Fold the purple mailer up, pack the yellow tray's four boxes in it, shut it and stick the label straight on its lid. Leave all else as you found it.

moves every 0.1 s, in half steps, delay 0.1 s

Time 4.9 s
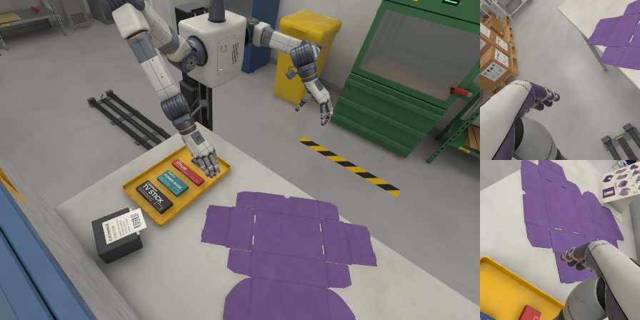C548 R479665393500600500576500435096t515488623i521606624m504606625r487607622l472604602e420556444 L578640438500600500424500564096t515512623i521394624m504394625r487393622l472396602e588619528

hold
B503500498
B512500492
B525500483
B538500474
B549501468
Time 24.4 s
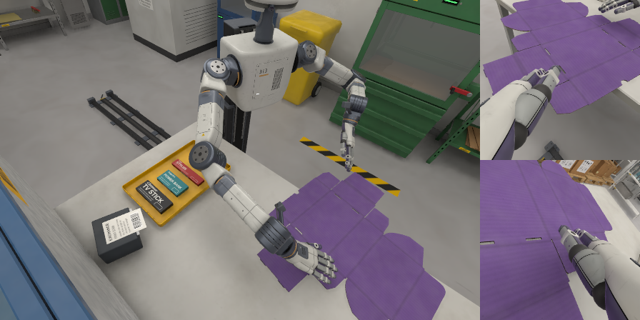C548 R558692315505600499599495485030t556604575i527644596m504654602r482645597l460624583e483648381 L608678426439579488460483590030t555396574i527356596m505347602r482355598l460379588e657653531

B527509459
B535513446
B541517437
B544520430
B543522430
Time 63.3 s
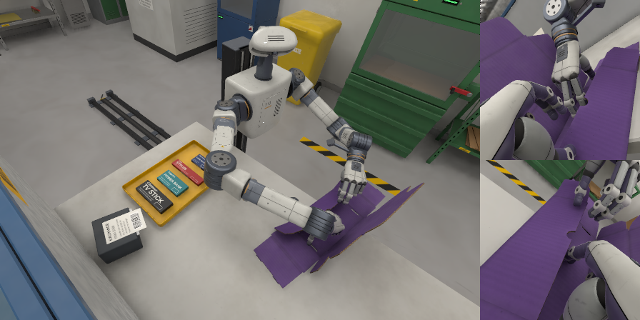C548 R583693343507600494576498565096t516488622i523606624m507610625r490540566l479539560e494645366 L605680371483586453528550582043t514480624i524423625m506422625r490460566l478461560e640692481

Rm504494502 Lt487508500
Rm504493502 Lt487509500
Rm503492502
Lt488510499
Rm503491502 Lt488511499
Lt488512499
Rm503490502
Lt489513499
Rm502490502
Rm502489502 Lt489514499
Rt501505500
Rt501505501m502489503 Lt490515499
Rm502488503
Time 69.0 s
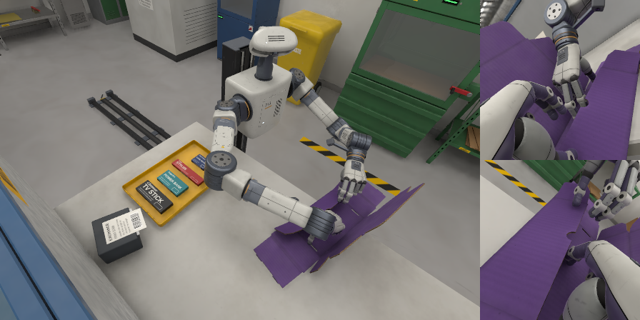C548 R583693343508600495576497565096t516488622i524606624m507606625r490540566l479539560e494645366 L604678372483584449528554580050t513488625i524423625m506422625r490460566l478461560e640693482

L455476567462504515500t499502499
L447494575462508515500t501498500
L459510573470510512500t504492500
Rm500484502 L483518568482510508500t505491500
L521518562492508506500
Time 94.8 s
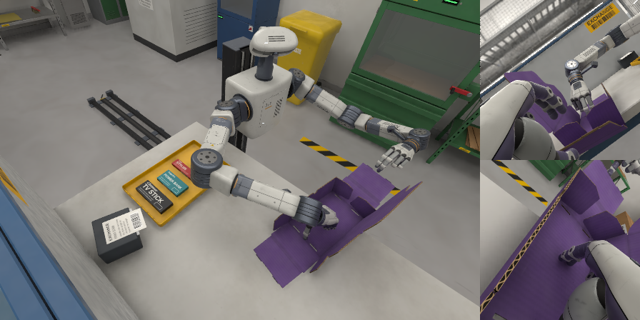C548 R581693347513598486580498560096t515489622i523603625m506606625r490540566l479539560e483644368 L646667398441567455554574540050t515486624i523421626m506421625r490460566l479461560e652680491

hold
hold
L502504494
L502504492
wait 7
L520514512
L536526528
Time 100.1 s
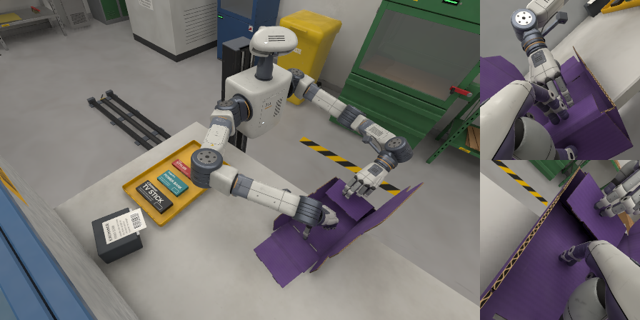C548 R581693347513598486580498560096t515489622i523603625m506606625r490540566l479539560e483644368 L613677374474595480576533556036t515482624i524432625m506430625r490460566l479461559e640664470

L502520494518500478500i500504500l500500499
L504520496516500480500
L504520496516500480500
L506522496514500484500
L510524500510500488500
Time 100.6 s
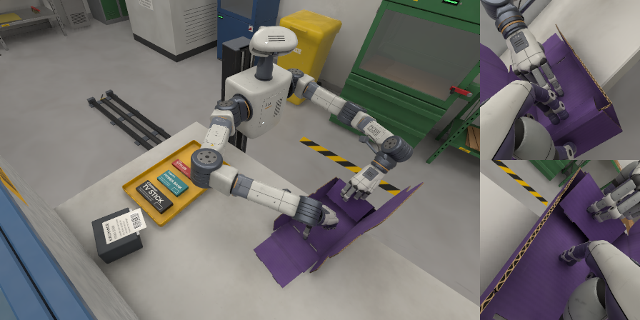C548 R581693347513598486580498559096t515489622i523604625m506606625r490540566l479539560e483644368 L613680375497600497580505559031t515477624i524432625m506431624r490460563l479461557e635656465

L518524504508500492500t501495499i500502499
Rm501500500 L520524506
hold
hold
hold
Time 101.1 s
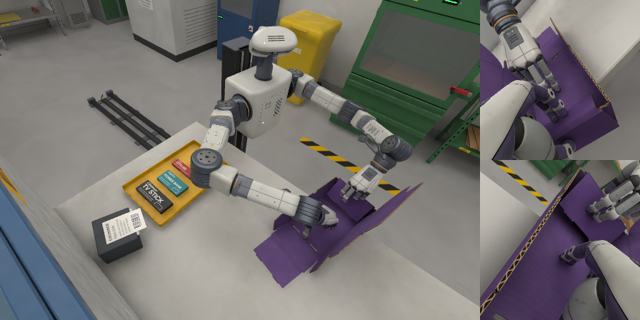C548 R581693347513598486580498559096t515489622i523604625m506606625r490540566l479539560e483644368 L614680375501600500580499559031t515474623i524429625m506427625r490460563l479461557e634654464

hold
hold
Ri502487503
hold
Rm500500501
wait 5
L512520500506500496500m500505500
L510516500t500501500i500503500m500503500
L508512498t500505501i500498500m500499500r500500502l500500501
L506508498t500508501i500495500m500497500l500500502
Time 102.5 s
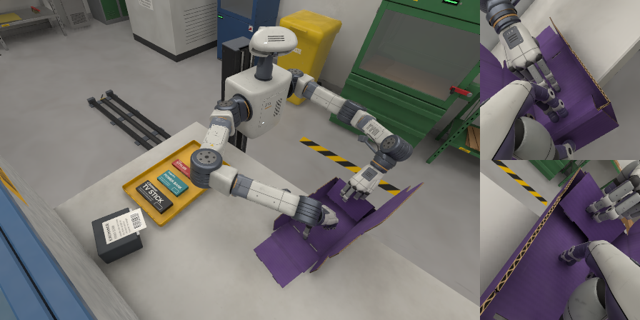C548 R581693347513598486580498559096t515489622i524603625m506606626r490540566l479539560e483644368 L614680375502600500580498559032t515475623i524429625m506427625r490460563l479461557e634654464

Rm500501500 L502504496i500495500r500500502
L500502496i500496500m500498501
L500500494r500500501
Li500499500m500499501
Li500501500
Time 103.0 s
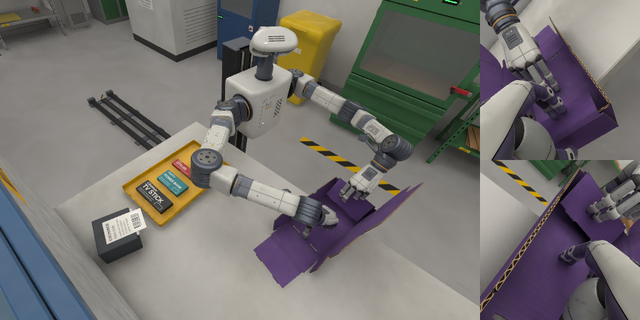C548 R581693347513598486580498559096t515489622i524603625m507606625r490540566l479539560e483644368 L614679375503600502580497559045t515482624i524423625m507423625r490460566l478461559e633653463

L502506496
hold
Lm500501500
hold
R498528496
R498508496
R498484496m500501499 Lm499502499
R498456496e504474504
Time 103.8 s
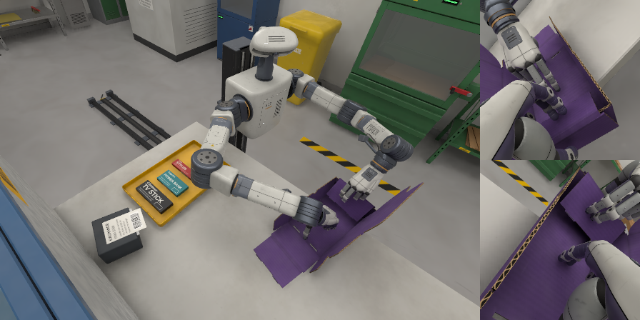C548 R581693346512598487580498560096t517491623i525600626m506607626r490540566l479539560e483644368 L614679375503600502580497559044t515482624i524424625m507423626r490460566l478461559e633653463

R498434500500504504500t498499501i499499500
R490428508504520512500t497497501i499511498m500499501 Lm500501500
R484428512508538522500t497497500i499513497m500499501
R478434514510550526500t499498499i499510497
R476444514510556526500e496448516
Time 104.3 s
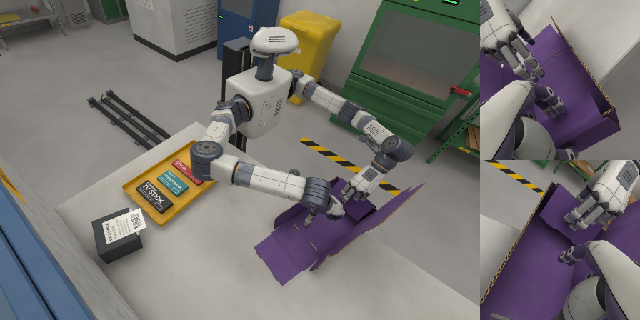C548 R577676348498599490590506543096t515489623i524603625m506606625r490540566l479539560e483636369 L614679375503600502580497559044t515482624i524424625m506424625r490460566l478461559e633653463

R478456512508558524500 Lm501500501
R480464510506560520500
R480476508506562516500
R480488504504562514500e488470514
R482502502502562510500
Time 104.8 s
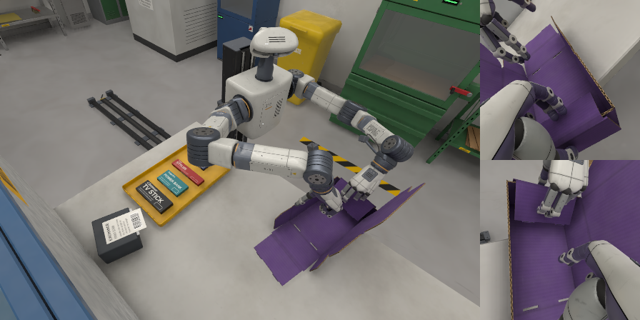C548 R571666351478597504597522492096t515488623i523601626m506606626r490540566l479539560e481625373 L614679375503600502580497559044t515482624i524424625m507424626r490460566l478461559e633653463

R486510502500564506500
R486520500498564502500
R486524498498560500500
R488526496498552498500
R492520498498538498500 Lm500500499
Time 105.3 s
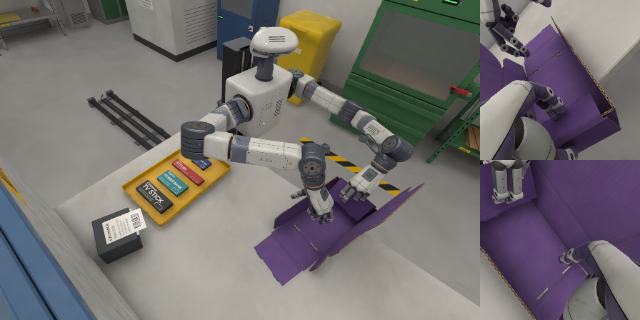C548 R567670352480597516577525441096t515488623i523601626m506606626r490540566l479539560e477622376 L614679375503600502580497559044t515482624i524424625m507424626r490460566l478461559e633653463

R496512500498522500500e496508498
Lm499500499
hold
hold
hold
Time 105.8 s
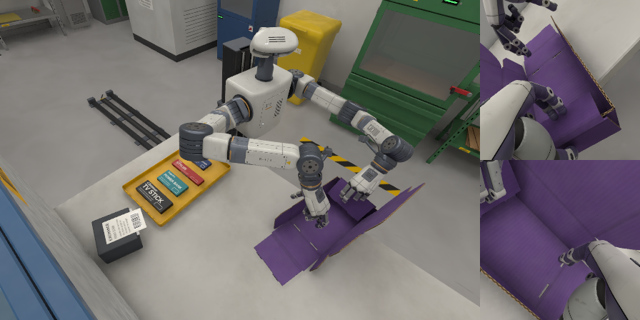C548 R566672351483597517568524431096t515488623i523601626m506606626r490540566l479539560e476623376 L614680375503600502580497559044t515482624i524424625m506423625r490460566l478461559e633653463

Lm500501501
hold
hold
hold
hold
hold
Lm501501500
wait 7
Lm499501500
hold
R504516502
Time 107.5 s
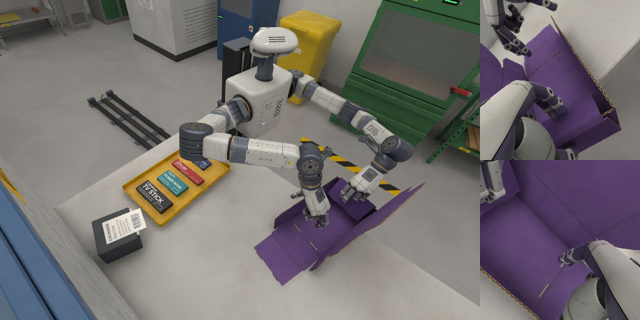C548 R566672351483597517568524431096t515488623i523601626m506606626r490540566l479539560e476623376 L614680375503600502580497559044t515483624i524424625m507424625r490460566l478461559e633653463

R506536506500502500500
R504552506 Lm500500499
R502556504500502500500
R500552502
R500546500e498528490
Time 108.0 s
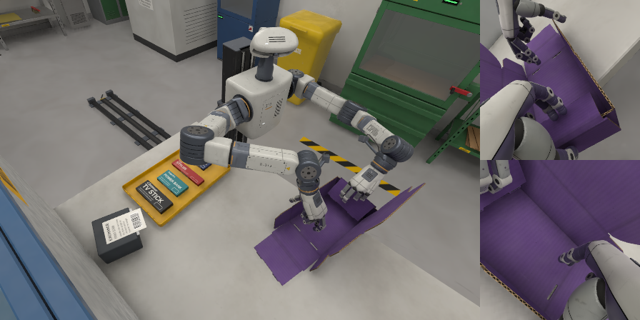C548 R567681353483597517567524430096t515488623i523601626m506606626r490540566l479539560e476626374 L614680375503600502580497559044t515483624i524424625m506423625r490460566l478461559e633653463

R500538500 Lm500501500
R500530498
R502526498 Lm501501501
R500526500
R498528500m500502500
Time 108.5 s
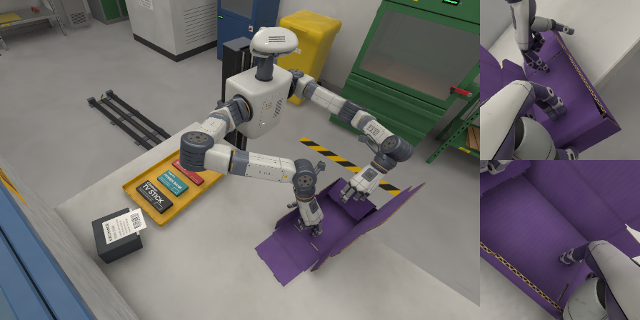C548 R567689352484597516567523430096t515488622i523601626m506605625r490540566l479539560e476630373 L614679375503600502580497559045t515483624i524424625m506423625r490460566l478461559e633653463

R498526500t499501500
Rm501503501
Rm501504501
Rm502505501 Lm499501500
Rt504513503
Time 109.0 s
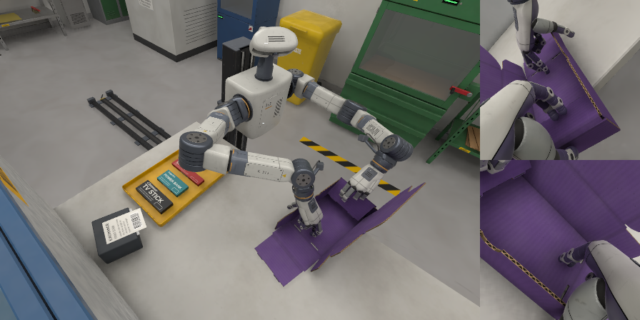C548 R567690353486598514568520429096t514489622i523601626m505604624r490540566l479539560e475631373 L614679375503600502580497559044t515483624i524424625m507424626r490460566l478461559e633653463

Rt506525502
hold
hold
hold
Lm500501499
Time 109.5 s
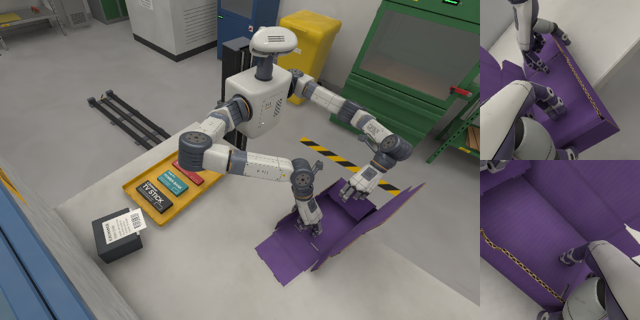C548 R567690353486598514568520429078t520510624i523602626m506605625r490540566l479539560e475631373 L614679375503600502580497559044t515483624i524424625m506424626r490460566l478461559e633653463

hold
Lt499500500
hold
Lm501502500
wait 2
L506508496t500489500i500510500m500499500
L510510498t501492499i499503500m499503499
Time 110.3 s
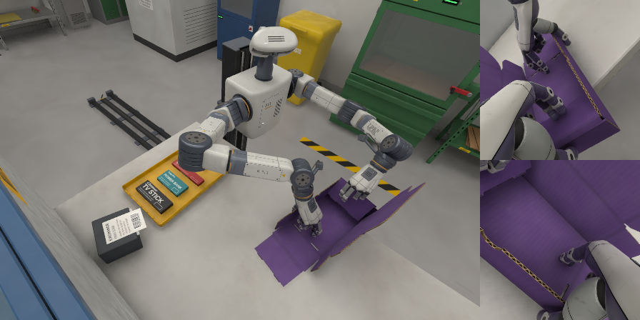C548 R567690353486598514568520429078t520511624i523602626m506605625r490540566l479539560e475631373 L614679375503600502580497559044t515483624i524424625m507424625r490460566l478461559e633653463

L512512498r500500498l501500499
L512514498t501493498i499504499m500507499l501500498
L512514498t500494499i500506499r500500497
L514514498t500497500
L514514498t499499500l500500499
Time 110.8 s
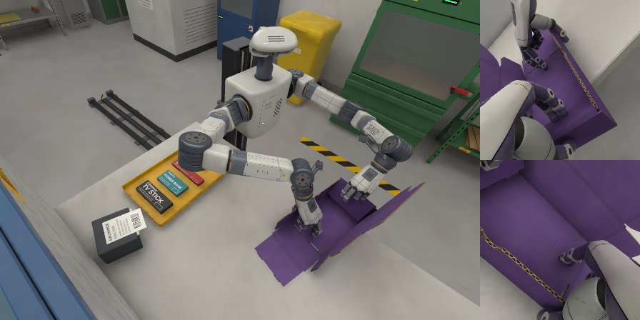C548 R567690353486598514568520429078t520511624i523602626m506605625r490540566l479539560e475631373 L615681376503600502581497559032t516474623i524428625m507427625r490460564l479461557e634654464

L516514498
Lt500498500i499502500m499503500r500499500
hold
hold
hold
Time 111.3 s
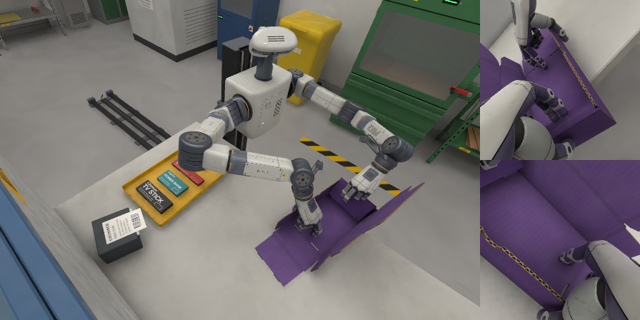C548 R567690353486598514568520429077t520512624i523602626m506606625r490540566l479539560e475631373 L616681376502600501581497559031t515473623i523427625m506426625r490459563l479461557e635655464

L512512496502500498500
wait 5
L512510496496498506500
L512508496492498514500r500500499
L510506496488500520500e520524520
L508504496484500522500l500500499e524526522
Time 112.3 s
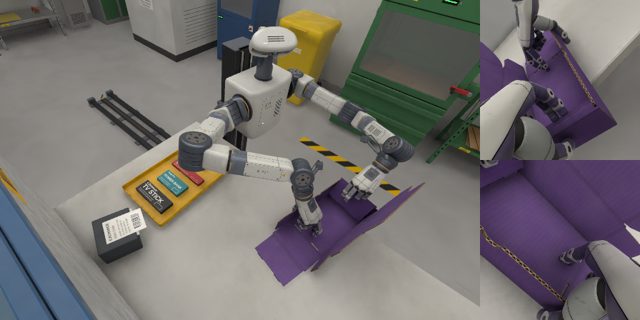C548 R567690353486598514568520429077t521512624i523602625m506606625r490540566l479539560e475631373 L617681376497600498581504559031t515472623i523427625m506426625r490459563l479461557e636657466

L506500496482500524500t500498499i500505499m500506499r500500499
L506500496482500526500m500505499r500500498l500499499
L504500494482500526500t500497499r500499498l500499498
L502500494484500524500i500502500m500502500r500499498
L500506494488500518500t500498500i500501500m500501500r499499498
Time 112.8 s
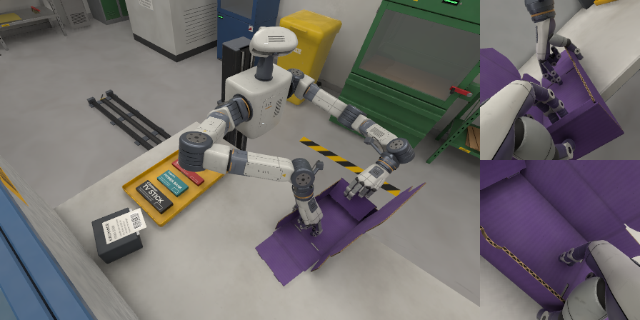C548 R567690353486598514568520429077t520512624i523602625m506605625r490540566l479539560e475631373 L617681376476595482577530556028t515474623i524430625m506430625r490459561l478460555e641666471

L500514494492500512500t500498500
L498524494t500499500i500499500m501500500r500500501
L498530492t500499500r500501502l501500501
L498526492t500499500m500499500r500501503l501501502
Lt500498500m499500500
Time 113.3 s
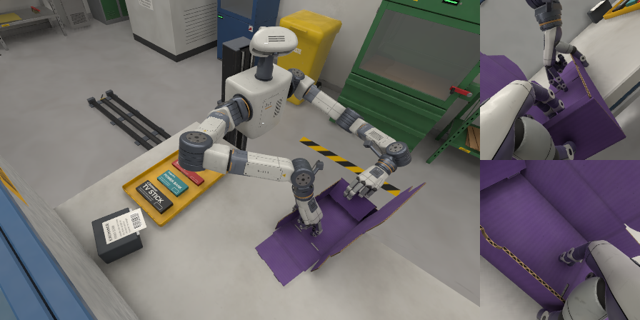C548 R567690353486598514568520429077t520512624i523602625m506606625r490540566l479539560e475631373 L616682376467591475574541553032t515477624i524429625m507430625r490458560l478460554e642672474

Ri500501500 Lt500495500i500502500m499501500
Lt501492499m500503500r500500499l500500499
L500520494t501489498i500504500m500504499l500499498
L500508492506500498500t501485496i499505499m500505498r500499498
L500496492508500494500t501488497i499504499r500499498l500499498
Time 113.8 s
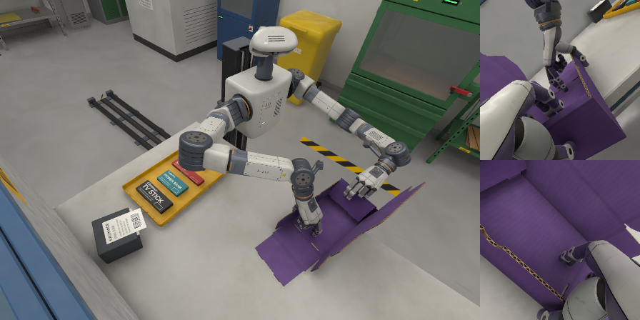C548 R567690353486598514568520429077t520512624i523603625m506606625r490540566l479539560e475631373 L616682376468591475574541553032t515476624i524429625m506429625r490458561l479460555e642672474

L498492492512500488500t501491498i500502499m500502499r500499497l500499498
R498522498 L496492492518500480500t500494499i500501500m500501500l500499498
R502512496 L496498490520500476500t500495499
R506504496 L496500490520500474500t500496499
R506504496 L498502492520500474500t500497499i500499500m500500501r500501501l501500501
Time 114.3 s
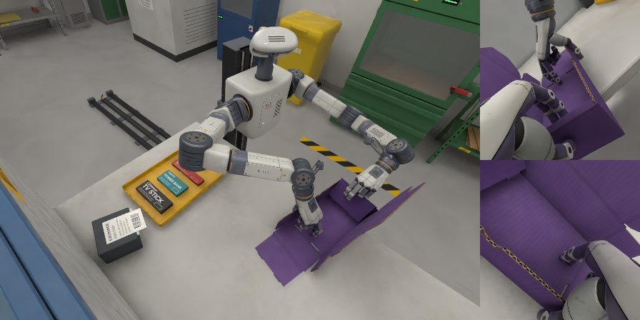C548 R567690353485598514568520429078t520512624i523603625m506606625r490540566l479539560e475631373 L616681375481597485578524557028t515474624i524431625m506431625r490457557l478458552e640664470

L498502494518500474500t500498500l501501502
R500506500 L498502496516500478500t500499500m500499500r500501503
Rm501501500 L498502496514500482500t500498500l500501502
Lt500499500r500501502l500501502
L502502498504500496500t500497499m500501500
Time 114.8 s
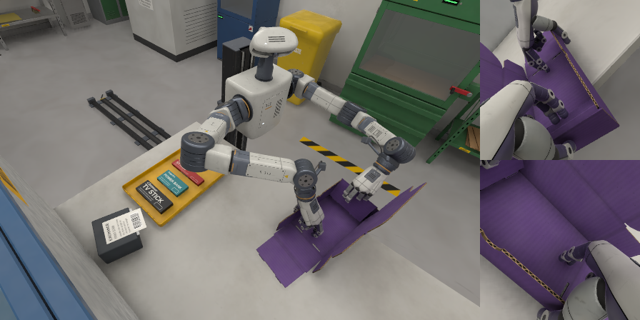C548 R568689352484597516567522429077t520513624i523603625m506607625r490540566l479539560e477631372 L616681375499600499581501559030t515475624i524430625m506430625r490458559l479459554e634655463

Lt501494499i500501500m500502500
Lt501493499i500502500r500499498l500499499
Lt501492499m500503500l501499498
Lt500494499r500499497l501499498
L498504500t500496499l500499498
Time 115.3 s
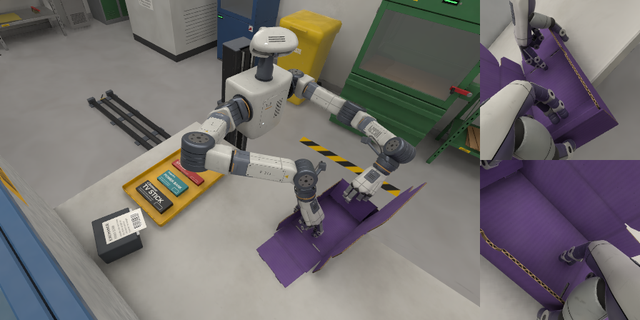C548 R568689352484597516567523430077t520513624i523603625m506607625r490540566l479539560e477631372 L617681375503600502581497559029t516474624i524430625m506430625r490458560l478460555e633654463

Lt500498499
L500502500t500499500i500501500m500502500r500500501l500500501
L500502500m500501500r500501503l501501502e504492504
Lt501499500r500501504l501501503e504492504
Lt501499500l501501503
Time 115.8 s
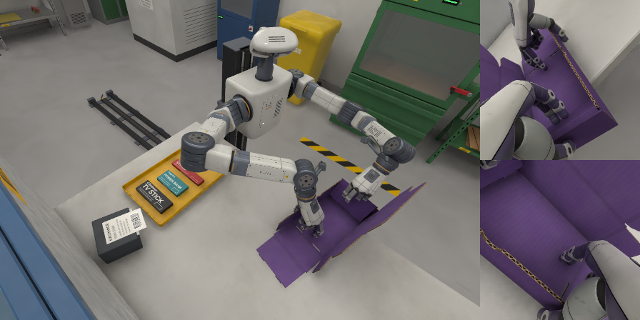C548 R568689352484597516567523430077t520513624i523603625m506607625r490540566l479539560e477631372 L616681375503600502581497559029t515475624i524431625m506431626r490458559l478459554e633653463

Lt501500500r500501503
Ll500501502
Re504494498 L502504498e502500502
Lr500500501l500500501e502496502
R500508500e504488498 Ll500500501e504496502
